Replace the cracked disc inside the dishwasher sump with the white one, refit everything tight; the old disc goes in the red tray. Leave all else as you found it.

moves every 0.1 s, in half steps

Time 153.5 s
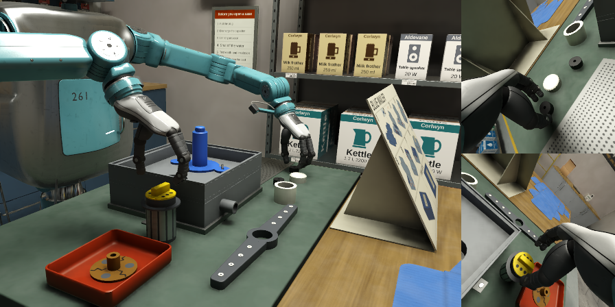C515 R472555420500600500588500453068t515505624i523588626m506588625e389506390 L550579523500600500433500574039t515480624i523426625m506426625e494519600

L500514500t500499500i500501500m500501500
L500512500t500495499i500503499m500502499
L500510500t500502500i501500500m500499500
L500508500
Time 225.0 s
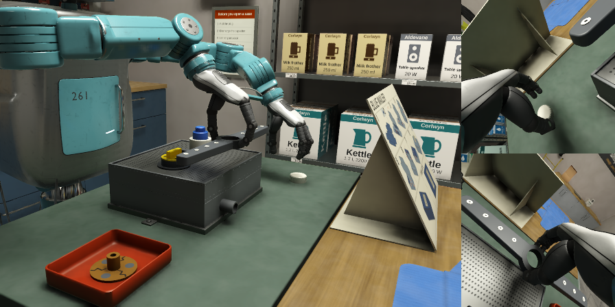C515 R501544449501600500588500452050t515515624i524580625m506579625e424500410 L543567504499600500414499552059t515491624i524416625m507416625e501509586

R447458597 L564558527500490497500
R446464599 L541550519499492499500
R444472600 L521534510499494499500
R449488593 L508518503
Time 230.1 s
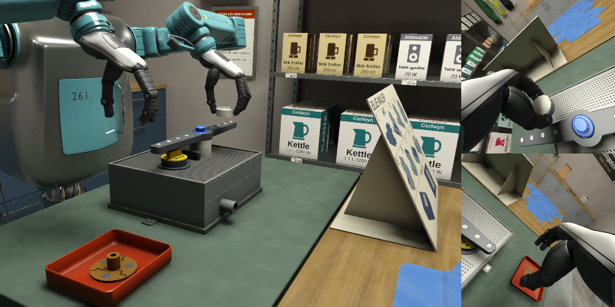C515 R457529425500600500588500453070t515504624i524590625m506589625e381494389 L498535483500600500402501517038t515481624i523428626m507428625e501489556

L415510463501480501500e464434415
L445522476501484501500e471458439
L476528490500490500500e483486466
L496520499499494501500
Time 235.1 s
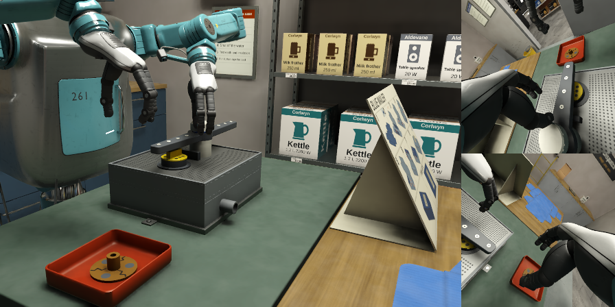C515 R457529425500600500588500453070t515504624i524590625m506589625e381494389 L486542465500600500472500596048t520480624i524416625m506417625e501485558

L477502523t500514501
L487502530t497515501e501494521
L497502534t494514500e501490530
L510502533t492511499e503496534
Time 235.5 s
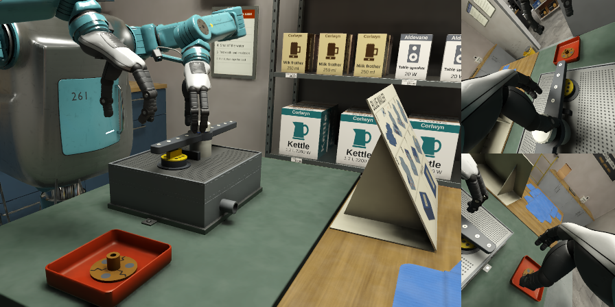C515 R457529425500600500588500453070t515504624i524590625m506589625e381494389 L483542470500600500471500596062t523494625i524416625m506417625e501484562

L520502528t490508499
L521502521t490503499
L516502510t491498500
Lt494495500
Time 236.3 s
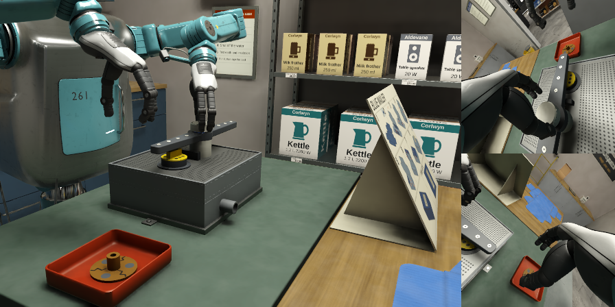C515 R457529425500600500588500453070t515504624i524590625m506589625e381494389 L487542474500600500471500596067t512498624i524416625m506417625e501484567

L503500497t500490501
L513500496t501488500
L524500496t501487500
L528500489t502486500
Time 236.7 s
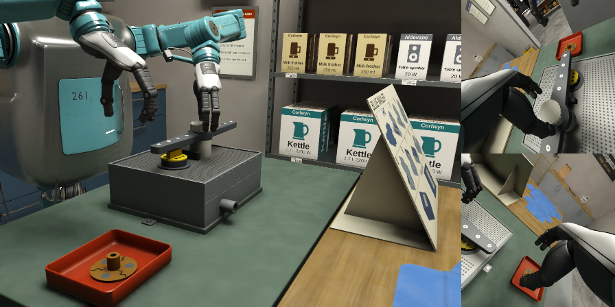C515 R457529425500600500588500453070t515504624i524590625m506589625e381494389 L490542474500600500471500596065t512497624i524416625m506417625e501485567

L527500479t503485500
L516500470t504486500
L506500466t507486500
L492500466t509490500
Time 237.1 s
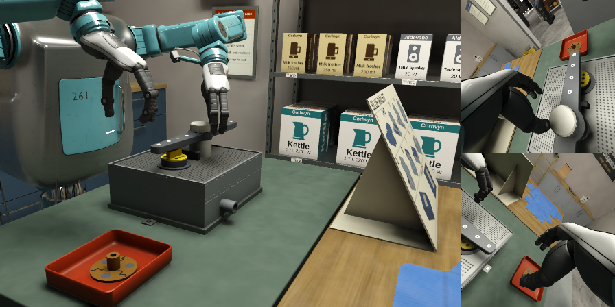C515 R457529425500600500588500453070t515504624i524590625m506589625e381494389 L493542469500600500472500596053t510484624i524416625m506417625e501486564

L482502470t510495501
L475502477t510500501
L469502486t509505501
L466502497t507509501e496490487
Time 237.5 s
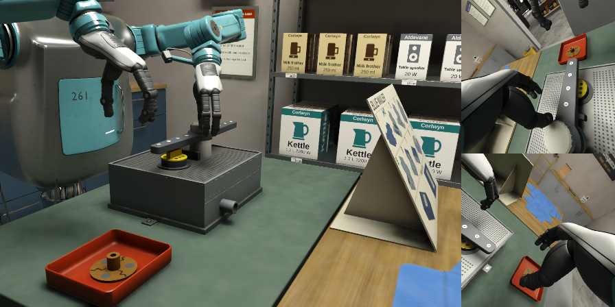C515 R457529425500600500588500453070t515504624i524590625m506589625e381494389 L489543464500600500472500596048t519479624i524416625m506417625e501486559

L467502507t503511501
L473502518t501513501
L480502525t498514500
L490492521t495515500
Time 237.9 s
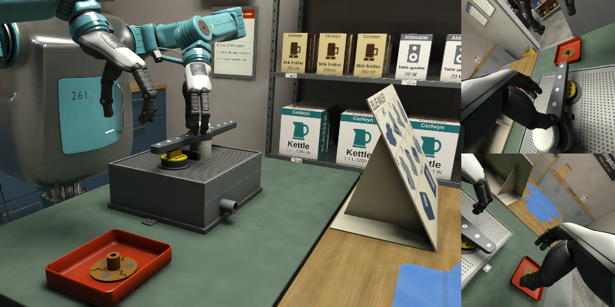C515 R457529425500600500588500453070t515504624i524590625m506589625e381493389 L483543467500600500471500596056t524488625i524416625m506417625e501484559

L499480513t492512499
L506480523t491509499
L508488540t492504499
L508500548t497495500
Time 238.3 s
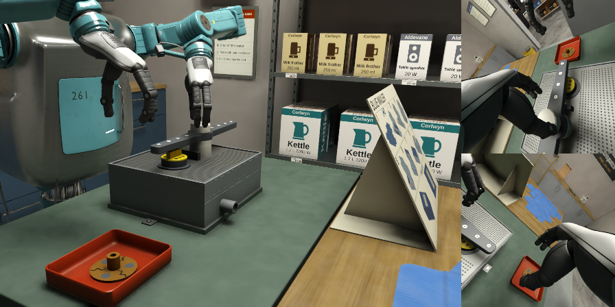C515 R457529425500600500588500453070t515504624i524590625m506589625e381493389 L485539473500600500471500596066t514498624i524416625m506417625e501483565

L508510542t500493501
L506522525t501493501
L503526511500496500500
L500520503501462501500
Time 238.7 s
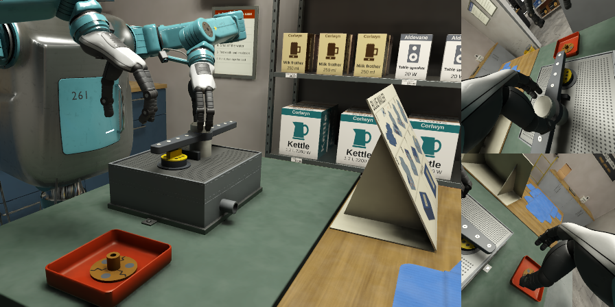C515 R457529425500600500588500453070t515504624i524590625m506589625e381493389 L486544478500600500468500595059t515491625i524416625m506417625e502485571

L500508500501420501500
L499500499500394500500
L500498497500386497500
L500498497500384497500e475484390
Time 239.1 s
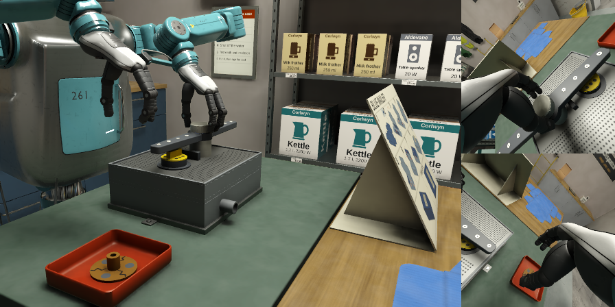C515 R457529425500600500588500453070t515504624i524590625m506589625e381493389 L486544478499600500413499549059t515490625i524416625m506417625e500484557

L499498499501388499500i500502500m500502500
L500500500501422499500t500497500i500505500m500505500
L499502501501466499500m500505500
L500502503500492500500t500497500i500505500m500505500
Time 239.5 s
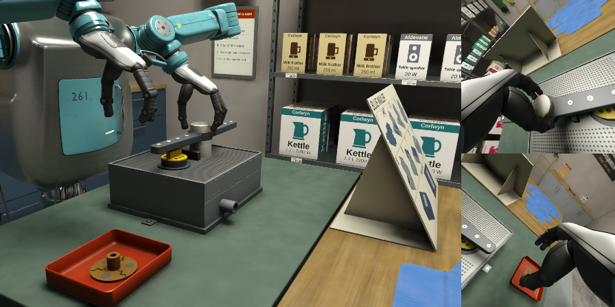C515 R457529425500600500588500453070t515504624i524590625m506589625e381494389 L486544478500600500400500506053t515488625i524420625m506421625e496484542

Lt500496500i500505500m500505500
Li500505500m500505500
Lt500496500i500505500m500505500
Lt500495500i500505500m500505500
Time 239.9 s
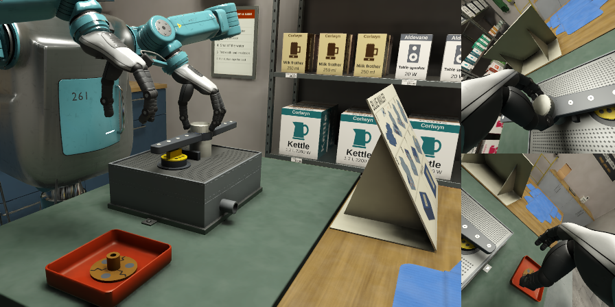C515 R457529425500600500588500453070t515504624i524590625m506589625e381494389 L486544478500600500400500505042t515484625i524426626m506426626e496484542

Lt500495500i500501500m500500499
L499500499t500497499i500502499m500502499
Lt501486497i499508498m500507497
Lt502477494i498513497m500513496
L500500500500512500500t502472492i498516496m499515495
L500500500500542500500
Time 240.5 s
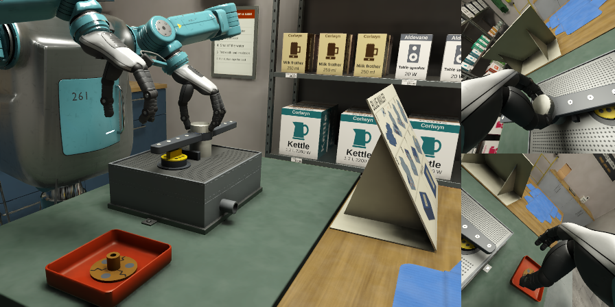C515 R457529425500600500588500453070t515504624i524590625m506589625e381494389 L486544478500600500400500508038t515481624i524428625m506427625e496484543

L500500500500568500500t502472493m500515496e518492561
L500500500500580500500
L499500499500582500500t502477495i499513498m500512497
L499500499500582500500t502480496i499511498m500510497
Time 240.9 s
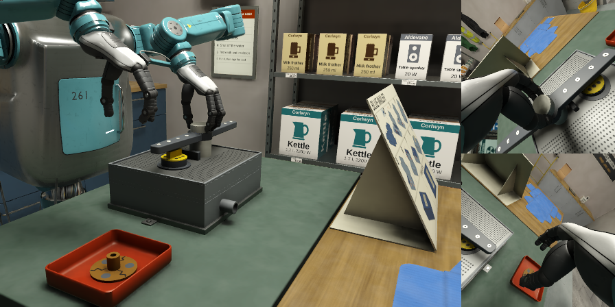C515 R457529425500600500588500453070t515504624i524590625m506589625e381494389 L486544478500600500418500557038t515481624i524428625m506428625e500484556

L500500500500582500500e511512571
L500500500499582501500
L497502500499582501500
L497502500500584500500t500477494i499512497m500511496
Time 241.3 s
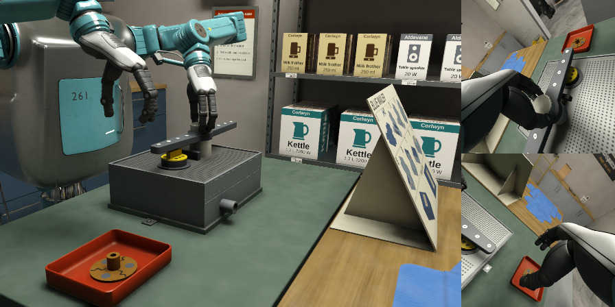C515 R457529425500600500588500453070t515504624i524590625m506589625e381494389 L486544478500600500462500593038t518481625i524428625m506429625e502487569

L497502500500584500500t498474493i499514497m500512496
L497500500500584500500t497472492i499516496m500513496
L494500500500576500500
L492500500501558501500t494472492i498517496m500511496
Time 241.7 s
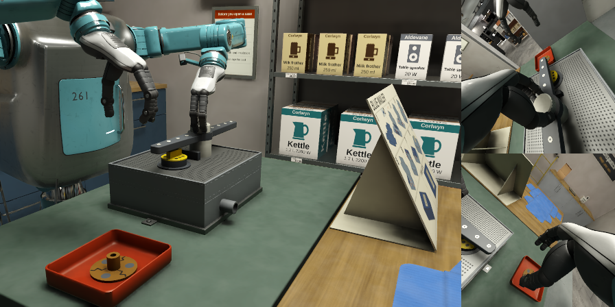C515 R457529425500600500588500453070t515504624i524590625m506589625e381494389 L487544478501600500517500599036t523480624i524427626m505431625e502491573

L492500500501542501500t491473492i498517496
L501498501499486499500
Lt489472492i499515496
hold
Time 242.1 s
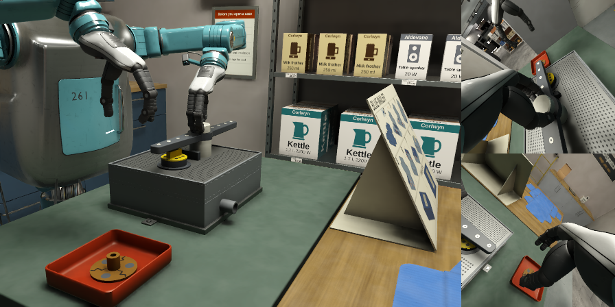C515 R457529425500600500588500453070t515504624i524590625m506589625e381494389 L486544478500600499520501598036t520480624i524429625m506429625e502491573

L507500499501500499500
hold
Lt495485497i499508499m500508498
L507498499501500501500t500499500i500501500m500501500
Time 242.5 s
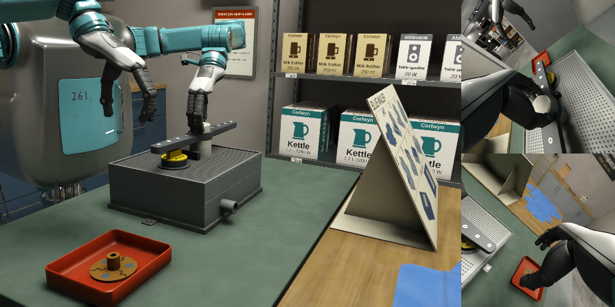C515 R457529425500600500588500453070t515504624i524590625m506589625e381494389 L485544478501600499519500598037t518480624i525429625m506429625e502491572

Lt500501500i500499500m500499500
Lt499501500i500499500m500498500
L503498500t499501500i500498500m500498500
L497498500t499502500i500498500m500497500
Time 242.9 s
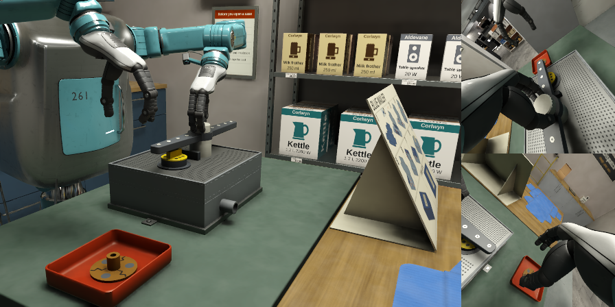C515 R457529425500600500588500453070t515504624i524590625m506589625e381494389 L486544478500600500519500598042t519483625i525426626m506426625e502491572

L494494500t498506500i499492500m500493500
L496480501t497508500i499490500m500491500
L501462507500496500500t497505500i499493500
L508446517500486500500
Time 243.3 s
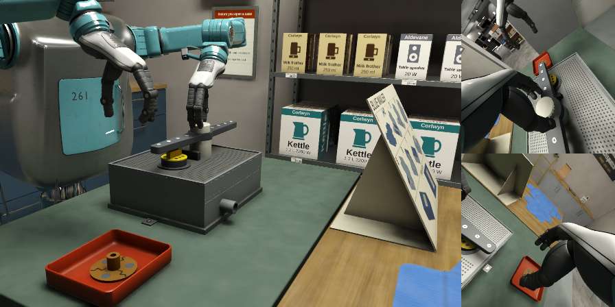C515 R457529425500600500588500453070t515504624i524590625m506589625e381494389 L486540478500600500518500598058t517490625i524417626m506418626e502489573

L520442537500478500500m501499500
L535446564500472500500e486472571
L545456585500470500500e480480590
L550466596500472500500e473492595
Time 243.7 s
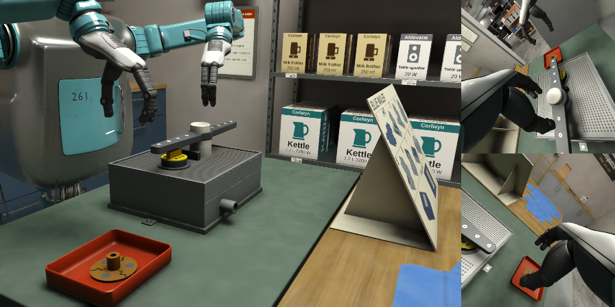C515 R457529425500600500588500453070t515504624i524590625m506589625e381494389 L492529490500600499499501600059t516491625i524416626m507417625e499484586

L552476598501474501500
L553484599501474501500
L552494598501474499500
L549504595501472499500
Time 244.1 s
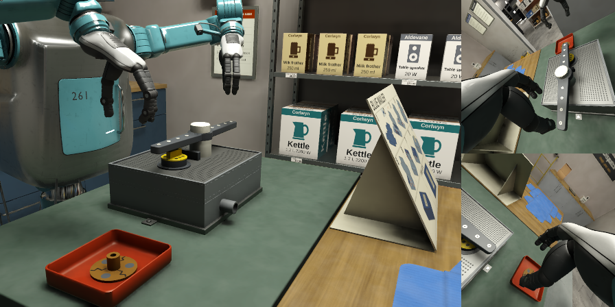C515 R457529425500600500588500453070t515504624i524590625m506589625e381494389 L503525511500600499480501598059t516491625i524416626m507417625e492487606

L539516577501472501500
L525524548501474501500
L514522523501482499500
L504512507501492499500
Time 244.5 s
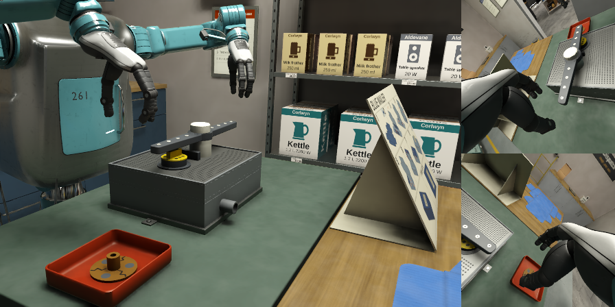C515 R457529425500600500588500453070t515504624i524590625m506589625e381494389 L509529522500600500464500593059t516491625i524416626m507417625e487491615

L500502500500498500500
hold
hold
hold
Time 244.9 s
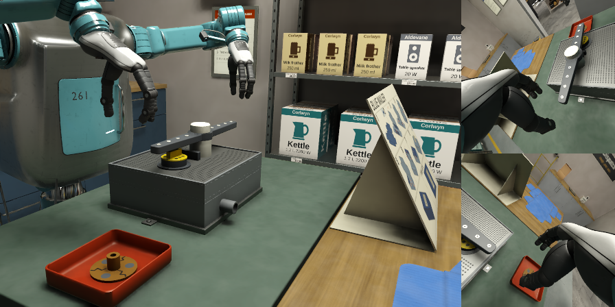C515 R457529425500600500588500453070t515504624i524590625m506589625e381494389 L509529522500600500463500593059t516491625i524416626m507417625e487491615

hold
hold
hold
hold
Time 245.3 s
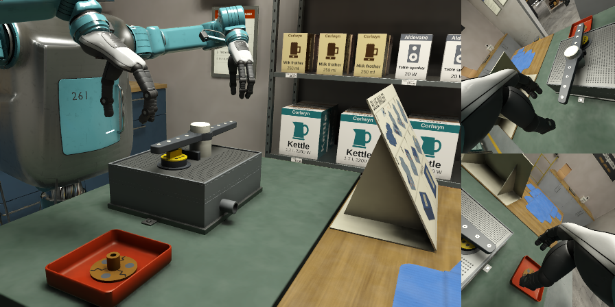C515 R457529425500600500588500453070t515504624i524590625m506589625e381494389 L509529522500600500463500593059t516491625i524416626m507417625e487491615

hold
hold
hold
hold
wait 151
done
